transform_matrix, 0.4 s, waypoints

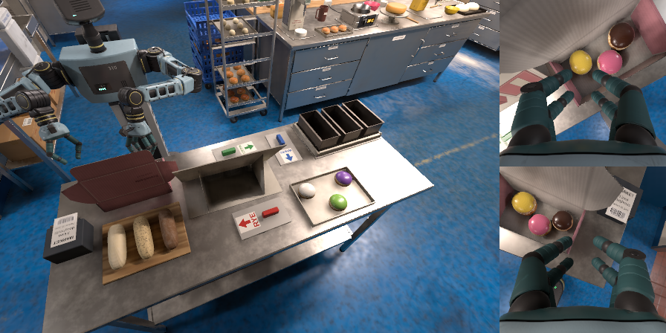R 538 -162 204, 56 13 -82, 39 -91 13, 28, tips 19 -22 131, 19 22 131, -19 22 131, -19 -23 131. L 574 87 174, 39 -14 -91, -53 -84 -10, 27, tips 19 21 131, 19 -22 131, -19 -22 131, -19 22 131. Base. Camera 1293 252 863, -58 24 -78, 36 93 2
right matrix: 0.728 0.391 0.563 0.538 0.393 -0.911 0.125 -0.162 0.561 0.130 -0.817 0.204; gripper: 0.028; thumb: 0.019 -0.022 0.131; index: 0.019 0.022 0.131; middle: -0.019 0.022 0.131; ring: -0.019 -0.023 0.131
left matrix: 0.751 -0.529 0.395 0.574 -0.521 -0.842 -0.139 0.087 0.406 -0.101 -0.908 0.174; gripper: 0.027; thumb: 0.019 0.021 0.131; index: 0.019 -0.022 0.131; middle: -0.019 -0.022 0.131; ring: -0.019 0.022 0.131
base: 0.000 0.000 0.000

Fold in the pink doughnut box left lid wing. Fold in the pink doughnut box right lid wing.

right matrix: 0.539 0.657 0.527 0.568 0.656 -0.720 0.228 -0.170 0.529 0.223 -0.819 0.217; gripper: 0.019; thumb: 0.019 -0.019 0.130; index: 0.019 0.018 0.130; middle: -0.019 0.017 0.130; ring: -0.019 -0.018 0.130
left matrix: 0.507 -0.757 0.412 0.593 -0.752 -0.622 -0.217 0.129 0.421 -0.199 -0.885 0.200; gripper: 0.025; index: 0.019 -0.021 0.131; middle: -0.019 -0.020 0.131; ring: -0.019 0.021 0.132
base: 0.000 0.000 0.001
